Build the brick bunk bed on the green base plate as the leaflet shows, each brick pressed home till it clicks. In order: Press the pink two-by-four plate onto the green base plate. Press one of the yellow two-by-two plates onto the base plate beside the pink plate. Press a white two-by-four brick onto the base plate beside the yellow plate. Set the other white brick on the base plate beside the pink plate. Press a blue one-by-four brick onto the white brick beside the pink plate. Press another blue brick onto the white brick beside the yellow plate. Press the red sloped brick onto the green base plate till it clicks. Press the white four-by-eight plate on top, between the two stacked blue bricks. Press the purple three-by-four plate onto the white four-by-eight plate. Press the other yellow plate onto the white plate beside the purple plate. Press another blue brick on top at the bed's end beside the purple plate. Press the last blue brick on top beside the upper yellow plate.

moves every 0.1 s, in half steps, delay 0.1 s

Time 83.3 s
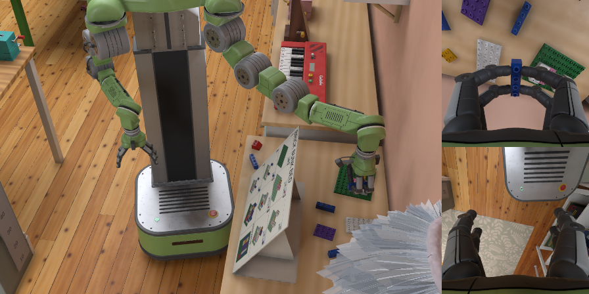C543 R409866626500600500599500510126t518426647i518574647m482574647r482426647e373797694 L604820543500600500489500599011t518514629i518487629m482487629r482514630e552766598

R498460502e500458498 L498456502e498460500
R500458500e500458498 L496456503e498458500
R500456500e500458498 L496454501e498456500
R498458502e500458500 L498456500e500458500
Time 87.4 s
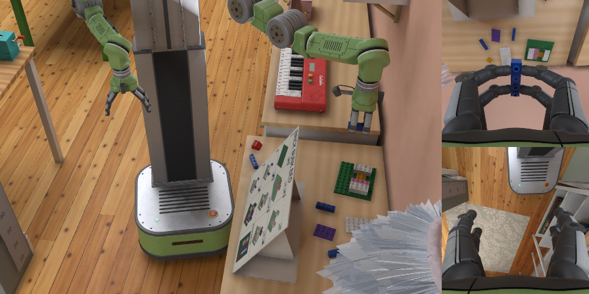C543 R410802626500600500599500510126t518426647i518574647m482574647r482426647e373733694 L592759542500600500536500593011t519514630i518487630m482487629r482514630e543710600

L462514500500540500500
L472512501500524500500
L484506501500512500500
hold
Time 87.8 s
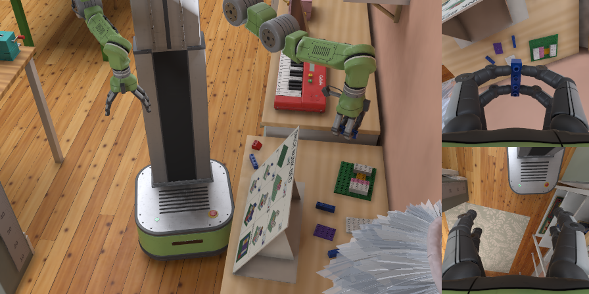C543 R410802626500600500599500510126t518426647i518574647m482574647r482426647e373733694 L586762541501600500556500583011t519514630i518487630m482487629r482514630e539713601

hold
B500500501
B503499510
B508497527
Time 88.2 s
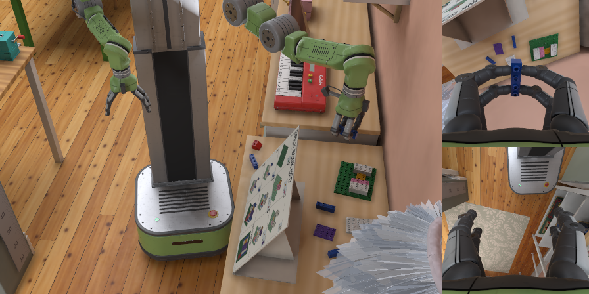C543 R410802625500600500599500513126t518426647i518574647m482574647r482426647e373733692 L588762544500600500554500584011t519514630i518487630m482487629r482514630e540713602

B513494545
B515493556
R498500496 B517493559
B516494556
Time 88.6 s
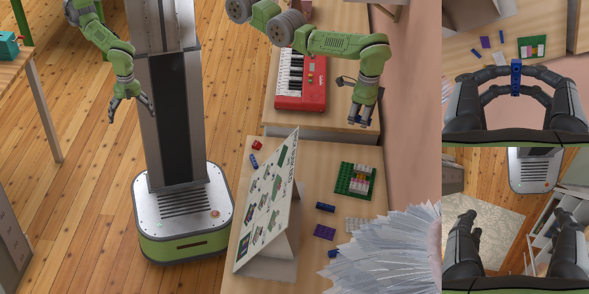C543 R416802611500600500596500529126t518426647i518574647m482574647r482426647e368733674 L606762561500600500539500592011t519514630i518487630m482487629r482514630e548713611

B513495545
B507497528
hold
hold
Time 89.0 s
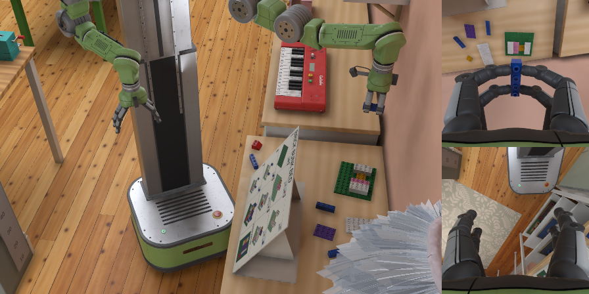C543 R420802606500600500593500536126t518426647i518574647m482574647r482426647e367733663 L612762570500600500533500595011t519514630i518487630m482487629r482514630e551713617

hold
hold
hold
hold
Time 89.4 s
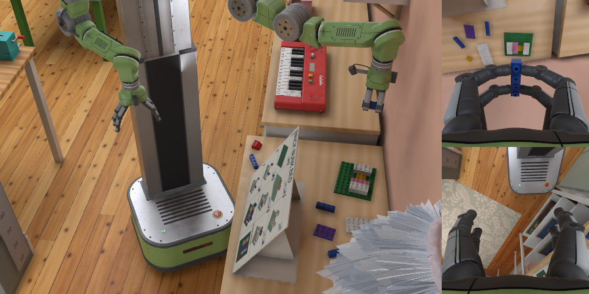C543 R420802607500600500593500536126t518426647i518574647m482574647r482426647e367733663 L612762570500600500533500594011t519514630i518487630m482487629r482514630e551713616

hold
hold
hold
hold
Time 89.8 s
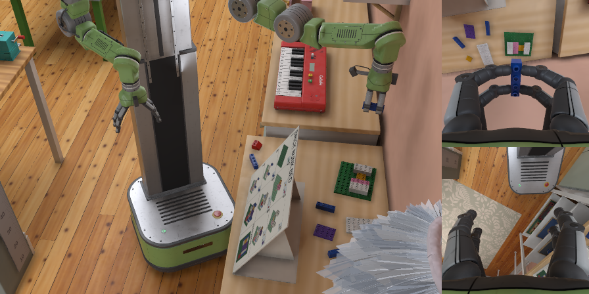C543 R420802607500600500593500536126t518426647i518574647m482574647r482426647e367733663 L612762570500600500533500595011t519514630i518487630m482487629r482514630e551713616

R498502502 L498500502
R498510500e502512500 L498508500e500510498
R498520500e502522500 L498518500e500520500
R498528500e500530500 L498526500e500528500
